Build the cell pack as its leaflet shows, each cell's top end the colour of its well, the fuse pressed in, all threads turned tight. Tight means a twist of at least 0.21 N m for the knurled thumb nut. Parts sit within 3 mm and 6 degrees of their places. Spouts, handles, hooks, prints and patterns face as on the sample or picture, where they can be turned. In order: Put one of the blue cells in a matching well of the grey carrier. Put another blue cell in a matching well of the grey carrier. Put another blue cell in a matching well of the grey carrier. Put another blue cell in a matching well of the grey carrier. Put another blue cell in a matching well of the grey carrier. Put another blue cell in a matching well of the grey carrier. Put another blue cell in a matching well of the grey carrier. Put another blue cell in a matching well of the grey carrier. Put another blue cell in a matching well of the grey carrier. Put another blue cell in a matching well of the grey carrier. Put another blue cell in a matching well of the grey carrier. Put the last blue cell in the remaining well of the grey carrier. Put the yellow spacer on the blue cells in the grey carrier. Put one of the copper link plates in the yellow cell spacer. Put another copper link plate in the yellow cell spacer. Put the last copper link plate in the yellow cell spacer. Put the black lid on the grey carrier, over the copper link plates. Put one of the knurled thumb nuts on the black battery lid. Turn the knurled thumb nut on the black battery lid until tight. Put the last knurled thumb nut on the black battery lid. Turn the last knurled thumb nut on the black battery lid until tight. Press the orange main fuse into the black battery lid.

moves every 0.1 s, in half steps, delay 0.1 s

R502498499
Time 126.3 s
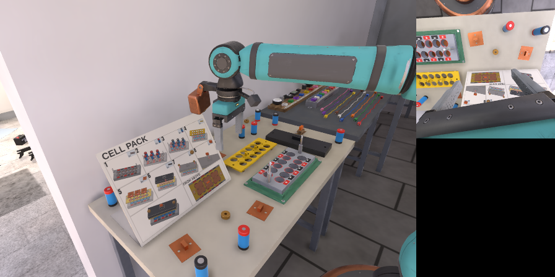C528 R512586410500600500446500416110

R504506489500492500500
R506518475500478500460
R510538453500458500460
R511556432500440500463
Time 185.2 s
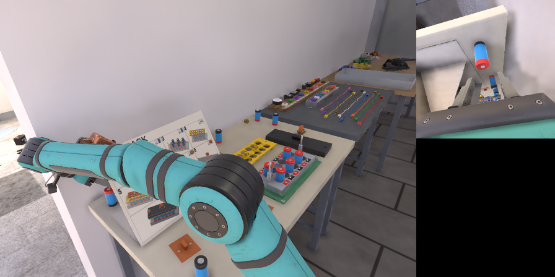C528 R406626419544577547427500568052

R503514496
R503534496
R503548496
R501548497
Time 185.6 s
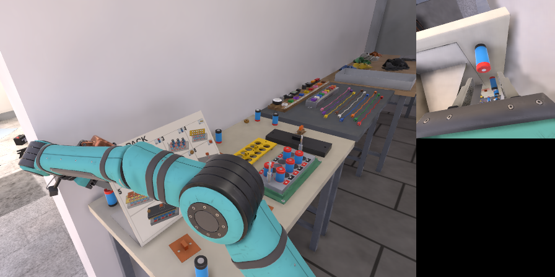C528 R406631419544577547427500568052

R501538497
R501526497
R502514499
hold
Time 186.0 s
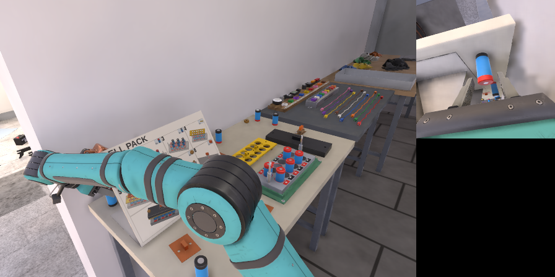C528 R406637418544577547427500568052

hold
R502498499500500500460
R501496497500500500460
R501496497500500500460
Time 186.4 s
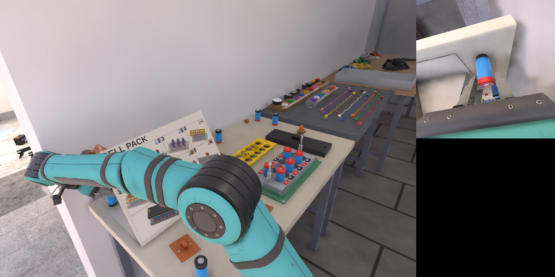C528 R406637418544577547427500568031

hold
R502496499
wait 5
R502494499
hold
hold
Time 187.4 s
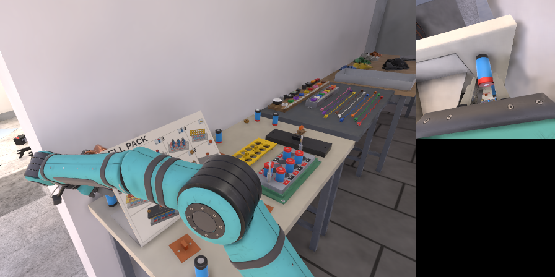C528 R406637419544577547427500568031

hold
hold
R499476498
R497454499
R498432501
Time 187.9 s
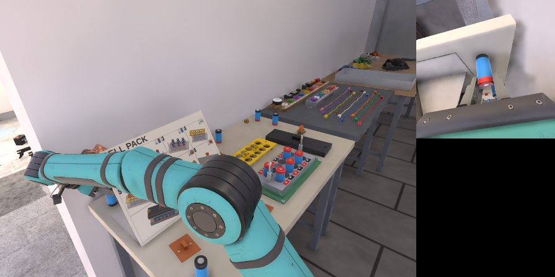C528 R406636419544577547427500568031

R499422503
R501418506
R504414507
R511414513
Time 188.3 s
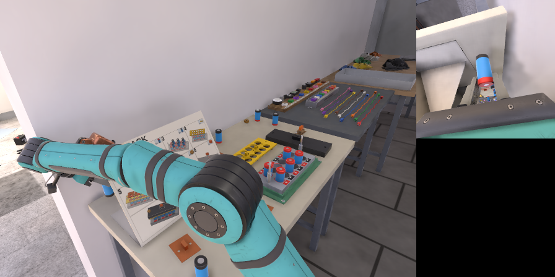C528 R406623419544577547427500568031

R517414516
R524418522
R529420523
R534426523
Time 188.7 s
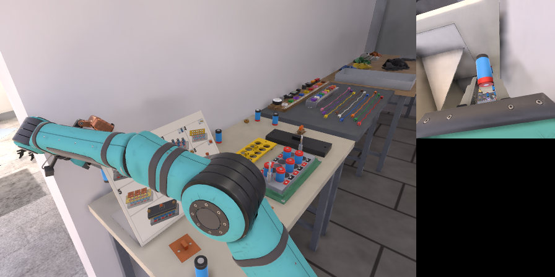C528 R408609422544577547427500568031

R537426522
R544426521
R551422522
R561416524
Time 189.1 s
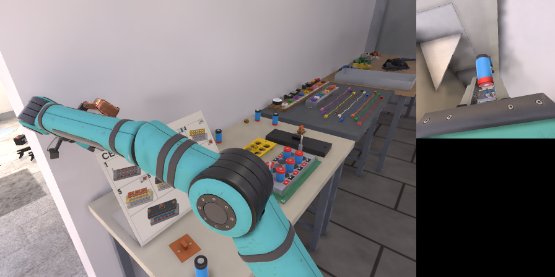C528 R415597426544577547427500568031

R570408525
R578404526
R581402529
R580406527
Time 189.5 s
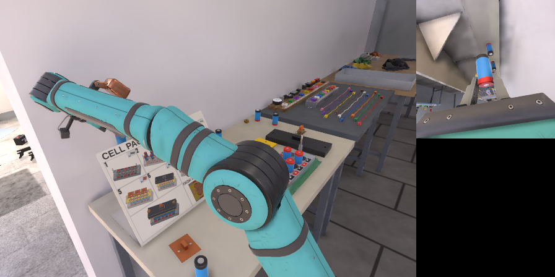C528 R427582431544577547427500568031

R580412527
R580424523
R579436519
R584450517
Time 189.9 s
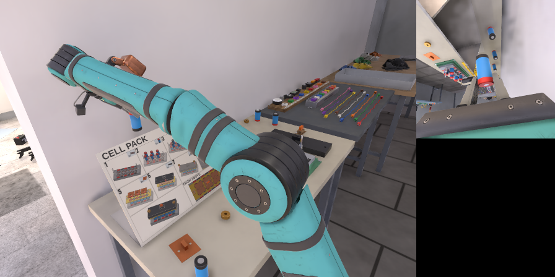C528 R438570435544577547427500568031

R591462513
R601480510
R604494507
R601512506
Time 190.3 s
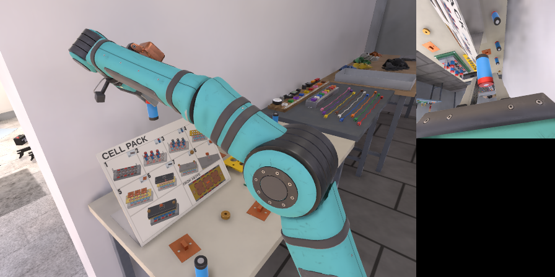C528 R453563438544577547427500568031

R597524506
R595536507
R596546509
R601556510
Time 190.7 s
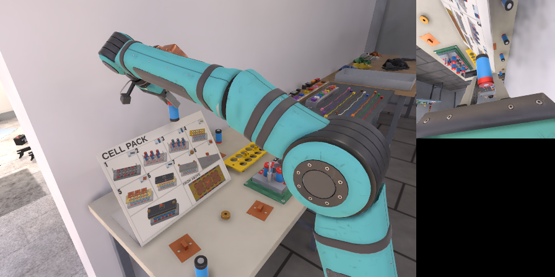C528 R472568440544577547427500568031

R606564512
R614570513
R619570515
R622570516
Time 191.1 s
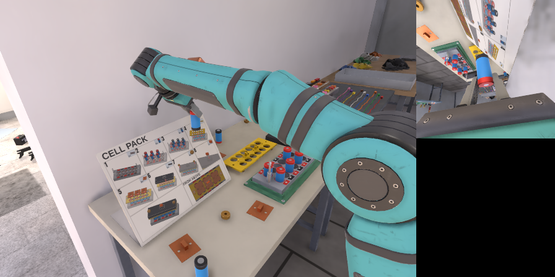C528 R491580443544577547427500568031

R622568518
R623566520
R624564521
R627562522
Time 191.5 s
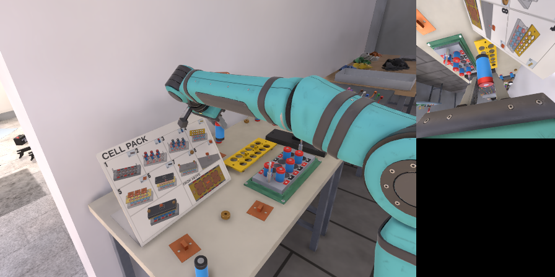C528 R511592446544577547427500568031

R627562522
R627560522
R626560520
R627560522
